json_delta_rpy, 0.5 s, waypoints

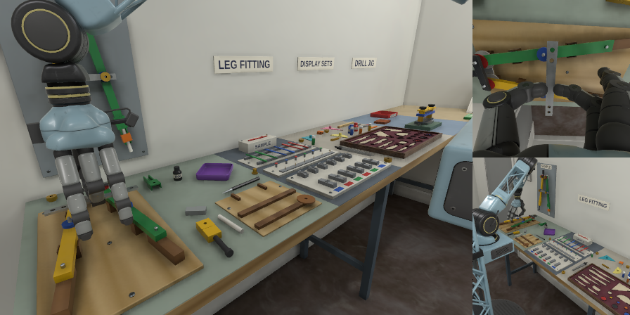R 627 458 84, 0 0 -100, -100 9 0, 9, tips 0 -18 158, 30 95 177, 0 13 160, -30 95 176. Camera 140 532 297, 71 -63 -33, -67 -74 -4

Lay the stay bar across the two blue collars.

{"arm": {"position": {"x": 6.5, "y": -2.2, "z": -4.8}, "rotation": {"roll": 0.2, "pitch": -0.2, "yaw": -0.3}, "grip": 0.00, "thumb": {"thumb_x": 0.0, "thumb_y": 5.0, "thumb_z": -3.0}, "index": {"index_x": 0.0, "index_y": -0.3, "index_z": 0.2}, "middle": {"middle_x": 0.0, "middle_y": -7.9, "middle_z": -4.0}, "ring": {"ring_x": 0.0, "ring_y": -0.1, "ring_z": 0.1}}}
